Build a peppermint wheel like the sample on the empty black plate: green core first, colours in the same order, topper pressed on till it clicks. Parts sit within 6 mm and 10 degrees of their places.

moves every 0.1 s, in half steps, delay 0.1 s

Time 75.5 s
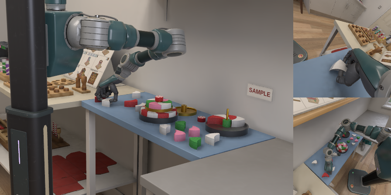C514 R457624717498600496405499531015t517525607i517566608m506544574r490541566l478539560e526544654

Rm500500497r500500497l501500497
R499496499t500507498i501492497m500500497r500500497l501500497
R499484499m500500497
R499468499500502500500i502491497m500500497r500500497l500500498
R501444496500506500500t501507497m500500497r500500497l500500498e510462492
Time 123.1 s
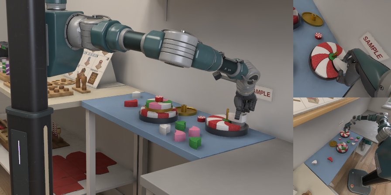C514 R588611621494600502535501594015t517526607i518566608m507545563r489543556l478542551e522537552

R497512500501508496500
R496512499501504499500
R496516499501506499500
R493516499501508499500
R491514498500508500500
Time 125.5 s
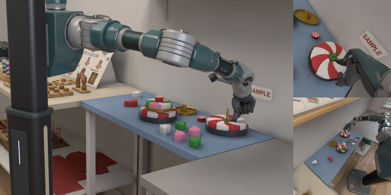C514 R586611622496600503543499590026t516518607i517574608m507544566r490541558l478541552e520536549

R421468569499482501500m499500504r500500503
R410486580499480501500m499500503r500500502
R407494583500478500500m500500502r500500502
R407498583500476500500r500500502l500500501
R407498583500476500500r500500502
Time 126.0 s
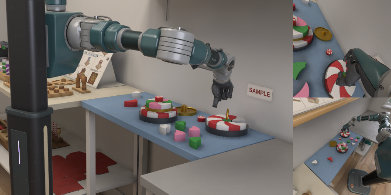C514 R567604639496600502528500596024t516520607i517574608m506543573r490540563l479540558e520535550

R407500583500474500500r500500502l500499501
R407500583501474501500
R406498582501474501500
R406498582500472500500
R406498582500472500500
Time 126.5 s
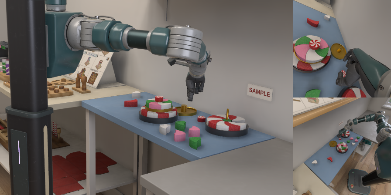C514 R543604661495600501505500600024t516520607i517574608m506544574r490540566l478539560e528534560

R407500581500472500500e540498577
R407500581500474500500e539494587
R406498582500474500500
R406500582500474500500e530498601
R407498581500476500500e523496605
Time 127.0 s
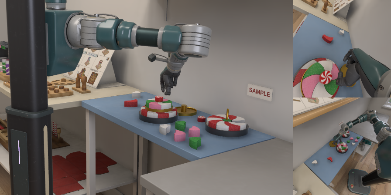C514 R520604683495600499480500598024t516520607i517574608m506544574r490540566l478539560e538534582

R407498581500478500500e515496611
R406502579500478500500e507500614
R409512579501478501500e498506615
R417528573501482501500e491512608
R439546552500486500500
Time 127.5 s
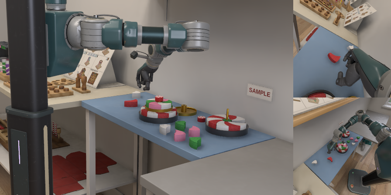C514 R496605705495600497460501592024t516520607i517574608m506544574r490540566l478539560e541534613

R463554529501490499500
R483548509503494500500
R493534502
R497518500
R497506500500500500500
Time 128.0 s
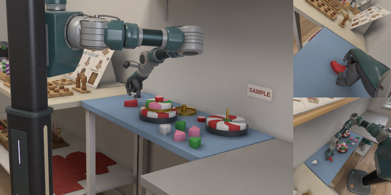C514 R487616713495600497452500588024t516520607i517574608m506544574r490540566l478539560e539539626

hold
hold
R499500499
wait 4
R496500499
R497500497
hold
hold
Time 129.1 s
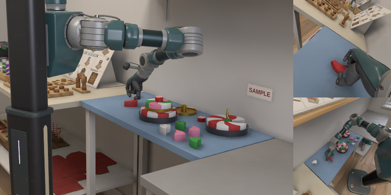C514 R488618712495600497452500588024t516520607i517574608m506544574r490540566l478539560e539540626

hold
R497512500500502500500
R499524499501504499500
R499526499
R499520499t501502500i500497500
R497516500t501504500i500495500
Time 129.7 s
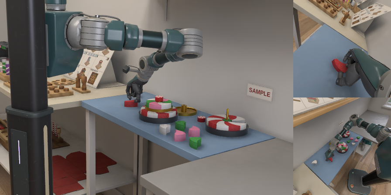C514 R488621712496600498454500589024t516520607i517574608m506544574r490540566l478539560e539542627

R497510500t501505500
R497504500i501495500
Ri500495500
Rt500502500i500495500
Rt500499500i500499500
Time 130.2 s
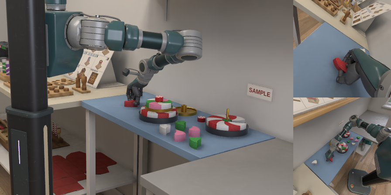C514 R488624713496600498454500589016t517525607i517567608m506544574r490540566l478539560e538543627

Rt500500499i501498499
Rt500503498i501496498m500500497r500501498l501500498
Rt500506497i501494497r500500497
Rt500506498m500500497r500500497l501501497
R499496499t500507498i501492497m500500497r500500497
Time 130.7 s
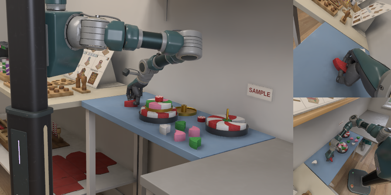C514 R488624712496600498454500589015t517526606i518567608m506544571r490540563l479539558e538543627

R499484499i501491497m500500497r500500497l501501497
R499466499m500500497r500500497
R499442499500502500500m500500497r500500497l500500498
R501422496m500500497r500501497l500500498e506460484
R511404485500504500500m500500497l500500498
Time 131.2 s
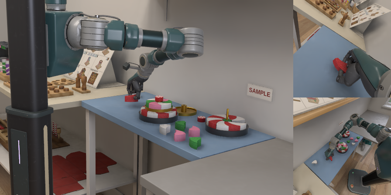C514 R488615712495600498455500589014t517526607i517566608m507544566r490540559l479540554e539541625

R527402473500504500500
R555434452500504500500m500501498r500501498l500501498
R578472436499504501500
R592496427497506500500
R594500424499506499500i502491496r499502499l500501500e497500397
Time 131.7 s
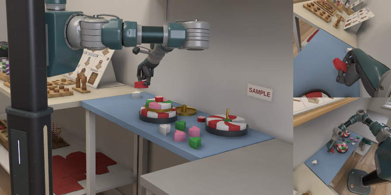C514 R502599701495600498458499591015t517526607i517566608m507545563r490542556l478541551e541533609

R591498424500506500500e490500401
R590498425500506500500e485502407
R591500424497506500500e481504417
R593500425499506499500
R593500425499506499500
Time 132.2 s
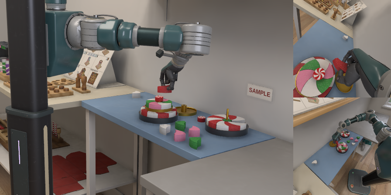C514 R527599681495600498463500593015t517526607i518566608m507545563r490543556l478542551e538533583

R591498424499508499500
R591498424500508500500
R593498425500506500500
R593498425497506500500
R593498425497506500500
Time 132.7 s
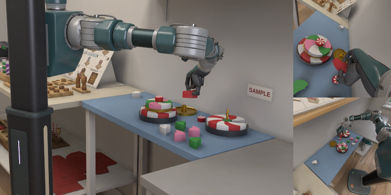C514 R551599661495600499469500595015t517526607i518566608m507545563r490543556l478542551e532534568

R591500424499506499500
R591498424500506500500
R591498424500506500500
R592498427499506499500
R592502427499504499500
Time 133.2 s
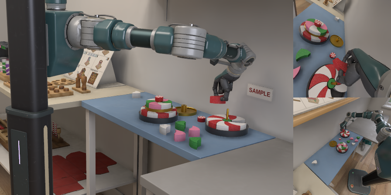C514 R576599641494600498475500597015t517526607i518566608m507545563r490543556l478542551e531533565

R585510431499504499500
R560532449499504499500
R531550472
R509548490499502499500
R500536497
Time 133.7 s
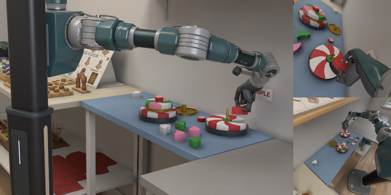C514 R593607628495600498477501597015t517526607i518566608m507545563r490543556l478542551e534535572

R497518497
R497508500
R497502500
hold
hold
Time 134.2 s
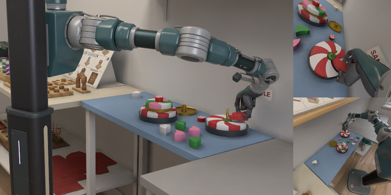C514 R593611627495600498478501598015t517526607i518566608m507545563r490543556l478542551e535536574

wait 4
R494496500
Rt501507497i501491495
hold
hold
R496502499501502499500
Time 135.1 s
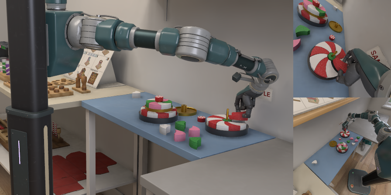C514 R593611628495600498478501598015t518526607i517566608m507545563r490543556l478542551e535536573

R496506502501504499500
R494506500501504499500
R496506502
R496508499
R497510500
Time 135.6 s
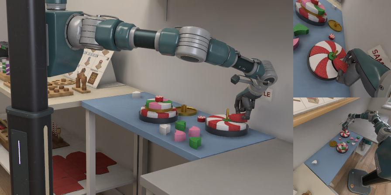C514 R593613628496600499480500598015t518526607i517566608m507545563r490543556l478542551e535536573

R499514499
R496514499
R493510499500502500500
R493502499500506500500
hold
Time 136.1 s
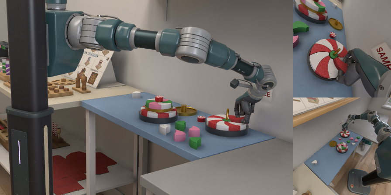C514 R593616628496600499481501598015t518526607i517566608m507545563r490543556l478542551e535537574

R496500499t499505498i501493497
Rt500502499i501498499
Rt500499500i500501500
Rt500498500
Rt499497500i499502500
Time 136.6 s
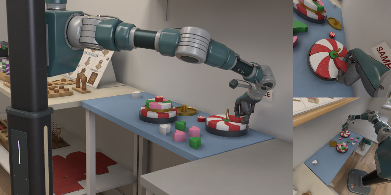C514 R593617628496600499483500599016t518525607i518567608m507545563r490543556l478542551e535536573

Rt499497500i499503500
Rt499496500i499505500
Ri499505500
Rt500497500
Ri500503501
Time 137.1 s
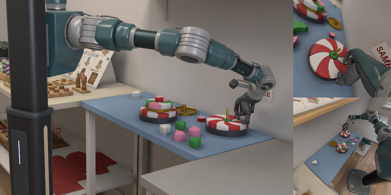C514 R592617628496600499483501598023t517520606i517571607m507545563r490543556l478542551e535536573

hold
Ri500501501
Rt500501500
Rt500502500
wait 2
R494484500i499500501
R492466506500502500500i499502501m500499503r500499502l500499501
R480450522501504499500i500501500m500500506r501496503l501498505
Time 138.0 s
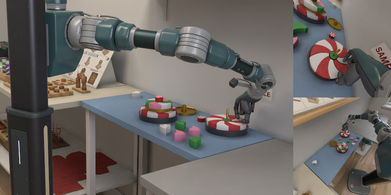C514 R592615628495600499483500599023t517521607i516573608m507545563r490543556l478542551e535536573

R465444541501508499500t499500500i500500499m500500506r500499505l500499503
R445452566500510497500m500500506r500499503l501498503
R429466587500514497500m500499505r500501505l501498503
R421480598501516499500
R420490600501518499500m500500502r500501503l500500502
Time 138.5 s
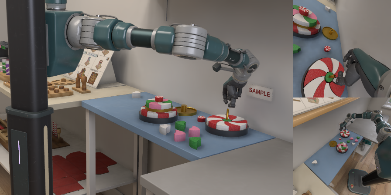C514 R580604644497600499492501600022t517521607i517573608m507543573r490541562l479538557e531533566

R422496600501518499500r500500502l500500501
R421498601501518499500l500500501
R420500600500518500500l500500501
R420502600500518497500r500499501
R421510598500518497500l500501501
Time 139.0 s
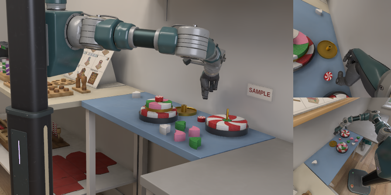C514 R560604670498600499508501600022t517521607i517573608m506544574r490541565l478538559e534535571

R422522594501516499500e526510572
R440534575501512499500
R458540551501508499500
R474542525500506500500
R489530509
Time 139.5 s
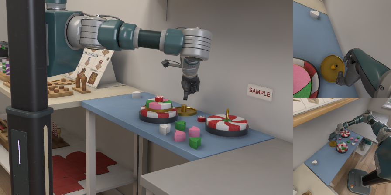C514 R545612690500600499518501598022t517521607i517573608m506544574r490540566l478539560e539538588

R496516502
R497506500
hold
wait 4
R500500497
hold
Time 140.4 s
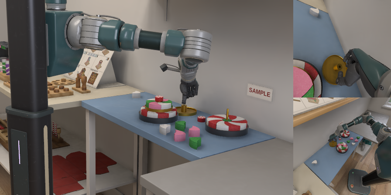C514 R545615691500600500519500598022t517521607i517573608m506544574r490540566l478539560e540539590

hold
hold
R499510501
R500522503
R499528501
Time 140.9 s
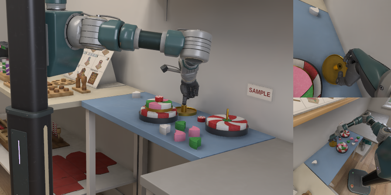C514 R546617691500600499519501598022t517521607i517573608m506544574r490540566l478539560e540540590

R496524502t500503500i500497500
R496518499t501505500i501495500
R497510500
R497504500i500495500
Ri500495500
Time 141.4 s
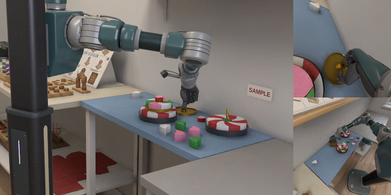C514 R546622691500600500519501598015t517526607i517568607m506544574r490540566l478539560e540541592

Rt500502500i501495500
Rt500503500i500498500
Rt500503500i500501500
Rt500500499i500498499
Rt500504497i501493497m500500498r500500498l501500498
Rt501509496i502488495m500500497r500500497
R497496500t501511496i502489495m500500497r500500497l501500497
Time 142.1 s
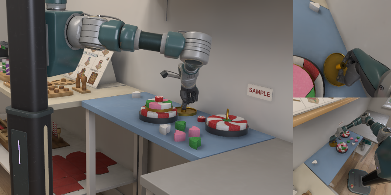C514 R546622691500600499519501598010t517529606i518563607m507544573r490540565l479539559e540542592

R497484500t501512496i502488495m500500497r500500497
R499466499t501512495i502487494m500500497r500500497l501500498
R498440496t501512495m500500497r500500497l500500498
R502420489m500500497r500500497l500500498
R514410470
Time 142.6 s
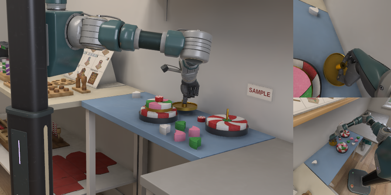C514 R546614691500600500519500598009t517529607i518563608m507544568r490540560l479539555e540540590

R529410448i503487493m500500497r500501497l500501498
R543428423
R551452409
R556476400m500501498r499501499l500501498
R559488397
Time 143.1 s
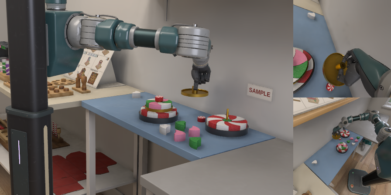C514 R556596673500600500519500598009t517530607i519563608m507544564r491541557l479540552e535534573

R559496397
R559498397499500501500r500502499
R561498398
R559500400
R550502413
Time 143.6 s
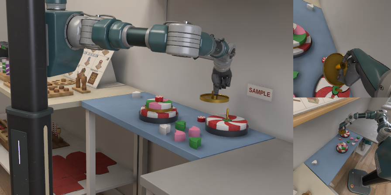C514 R572595646499600500519501598009t517530607i519563608m507545563r490543556l478541551e526531557

R537502430
R525502452
R516504471
R506504487
R501504496
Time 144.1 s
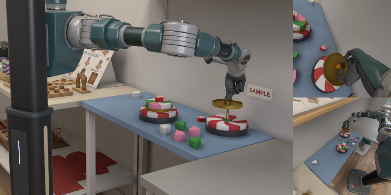C514 R581597632499600500519501598009t517530607i519563608m507545563r490543556l478541551e522530552

Re503516500
hold
hold
hold
hold
R497502500503500497500
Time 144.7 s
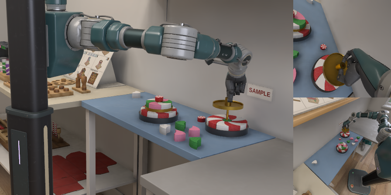C514 R581598632499600499519501598009t517530607i519563608m507545563r490543556l478541551e522532552

R497506497507500495500
R497508497t502512494l500501500
R497506500
R497508503
R497510500
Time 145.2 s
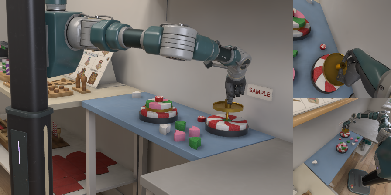C514 R581600632501600502519498598009t518530607i519563609m507545563r490543556l478542551e522532551

R497516500
R496520499
R497528500
R497532500
R497530500
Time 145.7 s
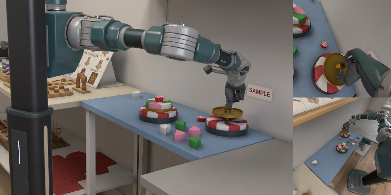C514 R581606632501600502519498598009t518530607i519563609m507545563r490543556l478542551e522533553

R496526499t502509496i501489494
R496516499t500503499i500496498
R497510500t500499500i500501500
hold
Rt499498500i500502500
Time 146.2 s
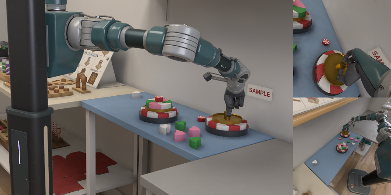C514 R581611632501600502519498598011t518529607i519564609m507545563r490543556l478542551e524533554

Rt499497500i500502500
R497500500t499494501i499506499m500500502r500499501l500499501
Rt500495500m500499506r500499502l501497503
Rt500498499i499503499r500498506l501497504
Ri499501500m500500506r500499504l501499505
Ri499500500m500500506r500499506
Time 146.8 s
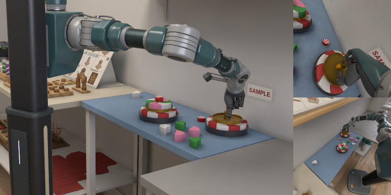C514 R581611632501600502519498598019t517523607i518570608m507544568r490542559l478539553e524533554

R497494500r500499505l501499503
R497482500r500499503l500499502
R493468499t499497500i499503500r500500502l500500502
R474456495500494500500t498494501i499506500
R450454492500486500500
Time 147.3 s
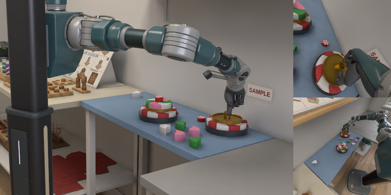C514 R581608632501600502519498598020t517523606i517571608m507544574r490540565l479539558e523533553

R416466488499472501500l500500501e467502462
R387484484497460503500t500499500e463504458
R376494481499450504500e463504463
R373500482499444504500e469502469
R373506482497442506500
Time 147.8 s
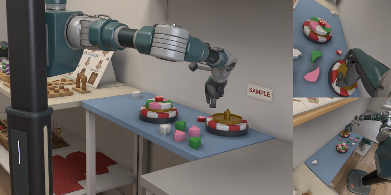C514 R559601628500600501492499600028t516517607i516576608m507544574r490540566l478539560e514532544

R373510482496442504500
R377524483496444504500
R385540484496448504500
R413554488497460503500
R446558494499472501500
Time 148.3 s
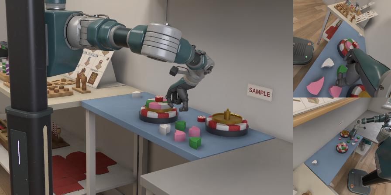C514 R527606624497600498445500583028t516517607i516576608m507544574r490540566l478539560e509531539

R474548498499484501500
R489534501499492501500
R494518500e507510504
R497508500e500508500
hold
